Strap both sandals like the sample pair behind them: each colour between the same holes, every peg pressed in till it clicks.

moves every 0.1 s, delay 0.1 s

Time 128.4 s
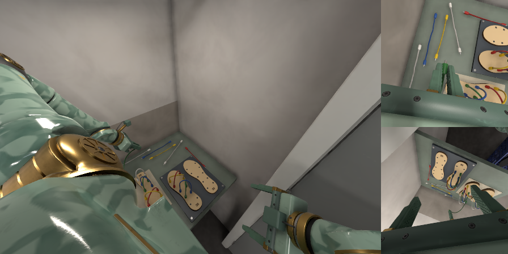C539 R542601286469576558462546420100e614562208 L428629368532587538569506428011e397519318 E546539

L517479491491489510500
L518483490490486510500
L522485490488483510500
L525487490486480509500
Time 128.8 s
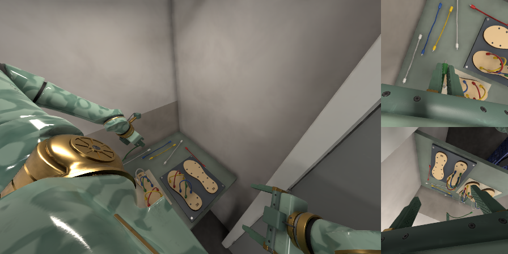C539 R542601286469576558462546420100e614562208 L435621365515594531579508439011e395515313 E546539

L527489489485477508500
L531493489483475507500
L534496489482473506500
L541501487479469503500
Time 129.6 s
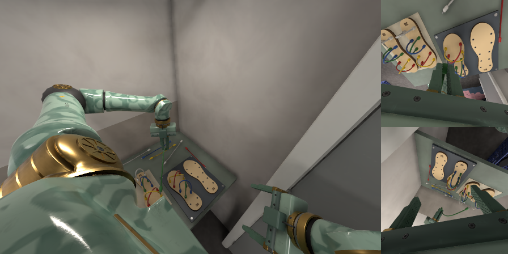C539 R542601286470576558462546420100e614562208 L470620355500597474598504518011e408543334 E546539

L554529490483478492500
L550535491485485492500
L546539492486492491500
L541542494488496492500
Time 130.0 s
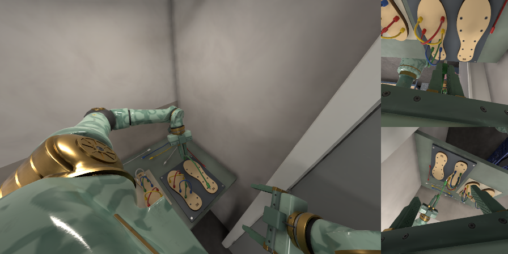C539 R542601286470576558462546420100e614562208 L493633351521586453589503545011e422564339 E546539

L534543495491497494500
L523537496494498496500
L513530498497499497500
L508526499498499497500
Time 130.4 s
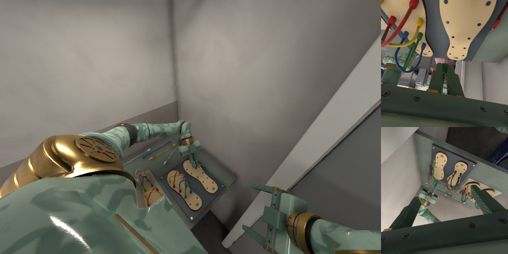C539 R542601286469576558462546420100e614562208 L506649349530576442588502548011e437580338 E546539

L506525499
L504525500499500499500
L502523500
L500514499
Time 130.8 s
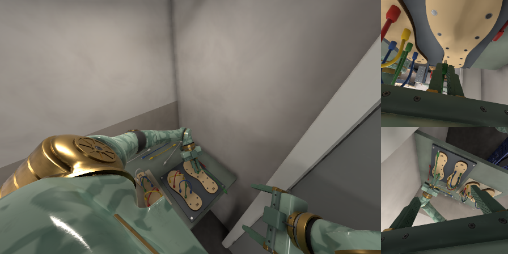C539 R542601286469576558462546420100e614562208 L508660349532574440587501548011e445586336 E546539

hold
hold
L500499500
hold
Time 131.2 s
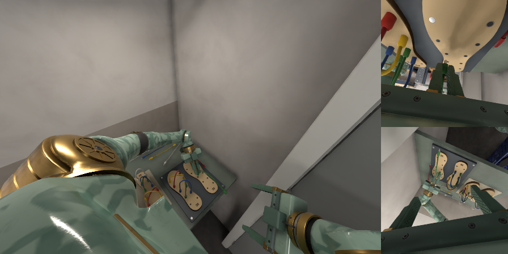C539 R542601286469576558462546420100e614562208 L508663349532574441587501548011e447588335 E546539

hold
L500505500
L499511500
L500510499
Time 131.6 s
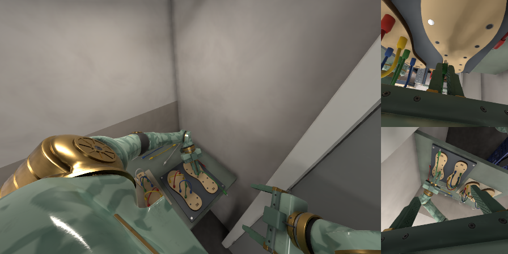C539 R542601286469576558462546420100e614562208 L508664349532574441587501548011e448588335 E546539

L500506500
L500505500
L500504500
hold
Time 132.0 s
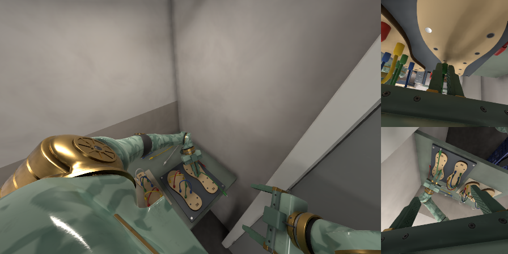C539 R542601286469576558462546420100e614562208 L508667349532574440587501549011e451589335 E546539

hold
hold
hold
L499507499
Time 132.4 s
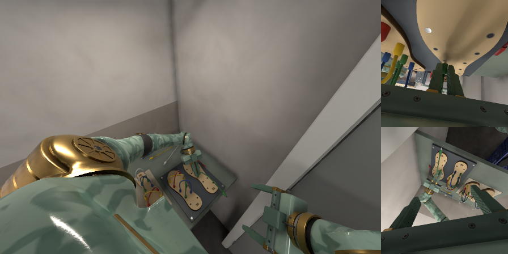C539 R542601286469576558462546420100e614562208 L509667349532573440588501548011e451589335 E546539

L500510499
L500513499
L500511499501500501500
L500509499
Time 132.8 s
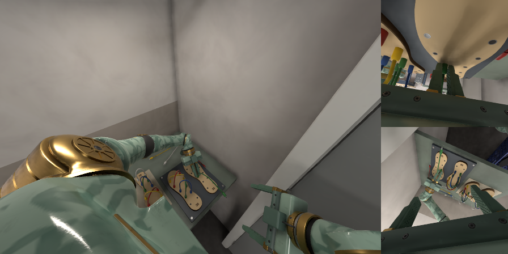C539 R542601286469576558462546420100e614562208 L508669349532573440588501548011e453590334 E546539

hold
hold
hold
hold
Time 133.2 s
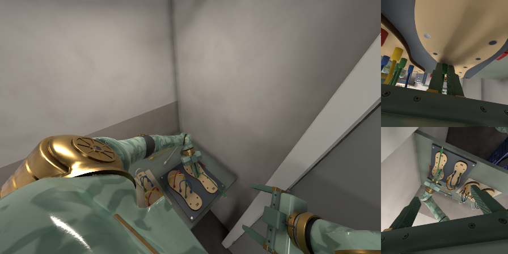C539 R542601287469576558462546420100e614562209 L509669349532573440587501549011e454590334 E546539

hold
hold
hold
hold
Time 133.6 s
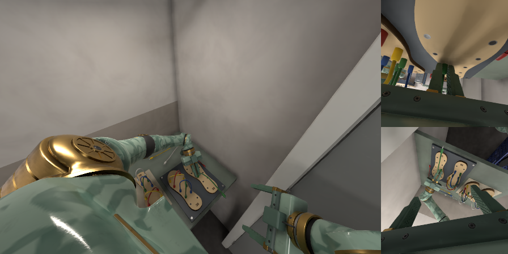C539 R542601287469576558462546420100e614562208 L509669349532573440587501549011e454590334 E546539

hold
hold
hold
hold
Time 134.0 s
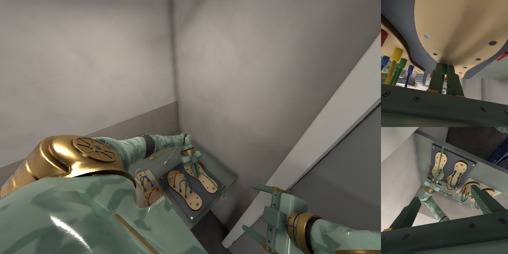C539 R542601287469576558462546420100e614562209 L509669349532573440587501549011e454590334 E546539

hold
hold
hold
L501504499
L501501499501500501510
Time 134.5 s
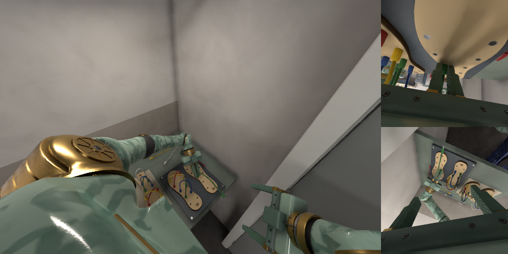C539 R542601287469576558462546420100e614562208 L509669349532573440587501548011e454590334 E546539

L501500499501500501508
hold
L499500500
L498498501
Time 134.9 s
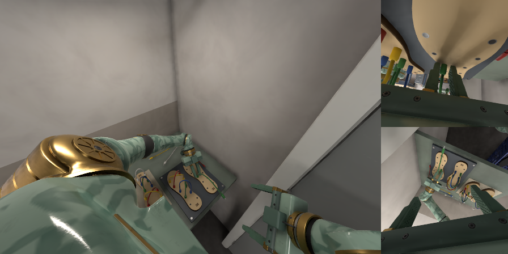C539 R542601286469576558462546420100e614562208 L509669348531574441588502548019e452590334 E546539

L496491507
L493482514500500499500
L490473519501501498500
L490467521503505496507
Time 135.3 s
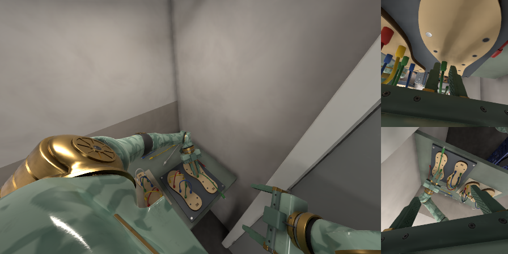C539 R542601286469576558462546420100e614562208 L507666351532574441587501548019e451588335 E546539

L498463515508515490500
L508463505513525482500
L517471495516530478500
L522481488516531477500
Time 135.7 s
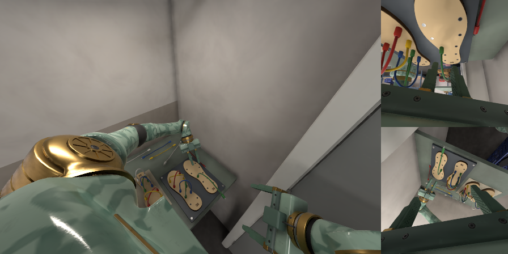C539 R542601286469576558462546420100e614562208 L506651357531576443594483528026e445580340 E546539

L524489482516532477500
L525493479516533476500
L525496477515533477500
L525499476515532477500
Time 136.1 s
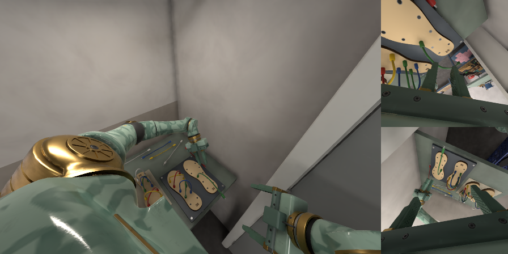C539 R542601286469576558462546420100e614562208 L516645351531579446583450475026e444579340 E546539

L524500476515532477500
L523502475515533477500
L522504474515533478500
L521506473515533478500e508511494
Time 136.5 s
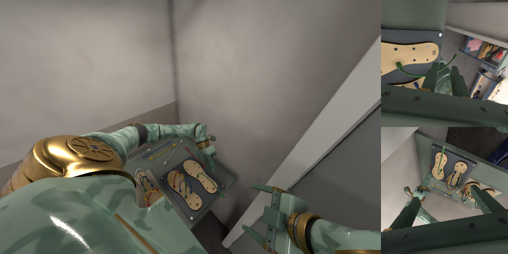C539 R542601286469576558462546420100e614562208 L527645340532580448540439431026e447581339 E546539

L520507473515533478500
L518510474515532479500
L514511478513527482500
L510511482509522485500
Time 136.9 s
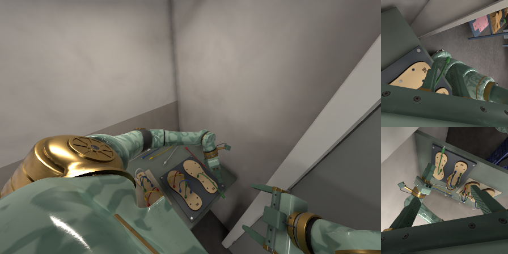C539 R542601286469576558462546420100e614562208 L535649329532581450482454413026e451586337 E546539

L506513486507517489500
L504514489506512492500
L501509494503507495500
hold
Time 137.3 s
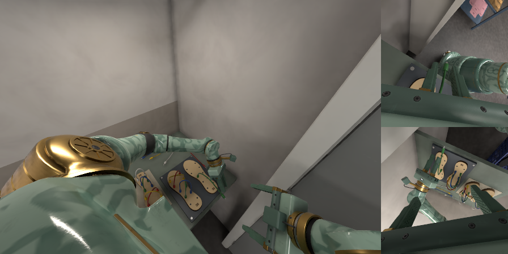C539 R542601286469576558462546420100e614562208 L539654323533580450454468417026e454589335 E546539

hold
L500499500
L500499500501501499500
L499499498508507492500
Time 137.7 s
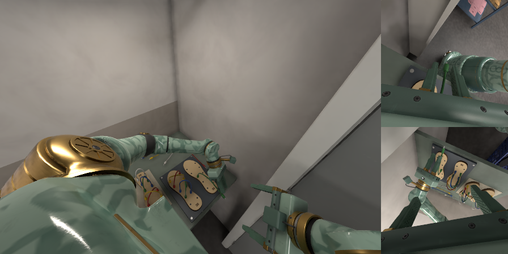C539 R542601286469576558462546420100e614562208 L539655322533580450449471419026e454589335 E546539

L497498496515514485500
L495498495521520478500
L495498495524523474500
L496499495522521476500
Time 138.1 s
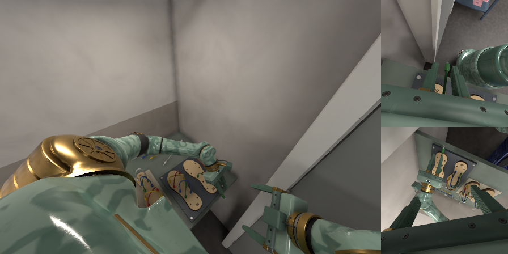C539 R542601286469576558462546420100e614562208 L537655321543581461428505431026e447588335 E546539

L496499496518517482500
L498499498510509490500
L499500499503503496500
hold
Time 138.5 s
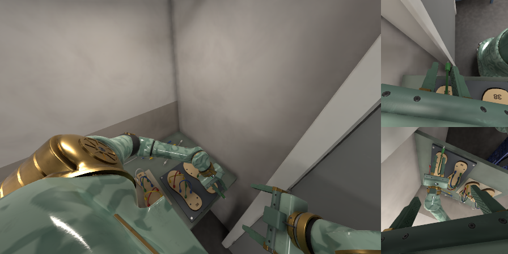C539 R542601286469576558462546420100e614562208 L536655319554578468420535451026e439588333 E546539

hold
L501502500494495506500
L502505499488490513500
L502507499484486518500
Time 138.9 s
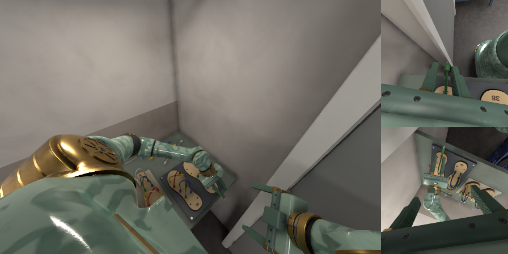C539 R542601286469576558462546420100e614562208 L537655319551579466421528445026e440588333 E546539

L501508499480483522500
L501507499479482523500
L502507499480483522500
L502509498485487517500
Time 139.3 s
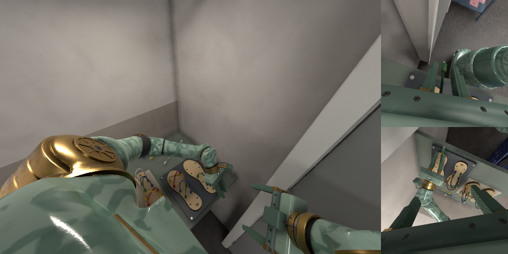C539 R542601286469576558462546420100e614562208 L537659319536581454435486425026e449590334 E546539

L502511497491491511500
L501510496496496505500
L500508496
L499505498
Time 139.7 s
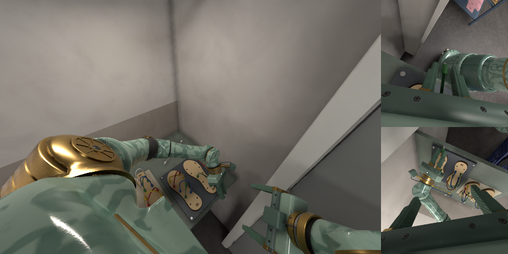C539 R542601286469576558462546420100e614562208 L538663318530580447448468421026e456592333 E546539

L500502499500500499474
L500500500
hold
hold
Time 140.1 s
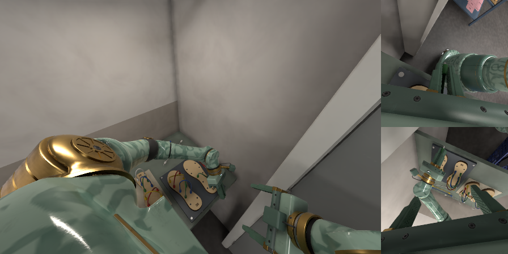C539 R542601286469576558462546420100e614562208 L538664317531579447447468421011e456592332 E546539

L500498501500498501500
L499493507497491506500
L498487514494483511500
L496487519491476514500
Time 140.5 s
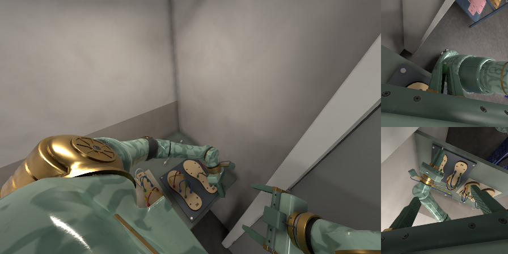C539 R542601286469576558462546420100e614562208 L538662320531580448457463418011e456592333 E546539

L495490521490472516500
L494493521489470517500
L493495521489470518500e495499500
L492497520489470518500
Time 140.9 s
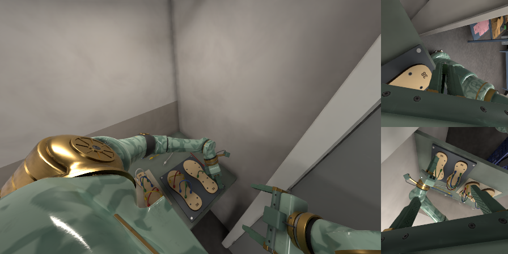C539 R542601286469576558462546420100e614562208 L536658329533580450504445416011e454589335 E546539

L491499519490471519500
L490499519491471520500
L489499517492471522500
L489500516493472523500
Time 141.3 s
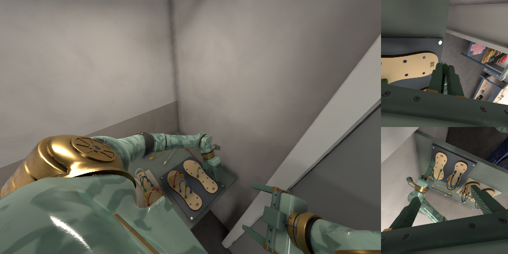C539 R542601286469576558462546420100e614562208 L532657336532582452548442434011e452589335 E546539

L488500514494473524500
L488500513496475526500
L488502512498476527500
L488504510500476528500
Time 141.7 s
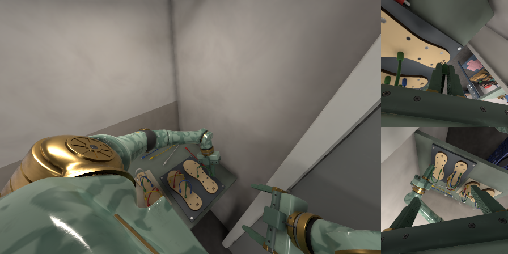C539 R542601286469576558462546420100e614562208 L527657343518588456590467470011e455586337 E546539

L488507508501478527500
L491512506501484519500
L495515503501491511500
L497511501
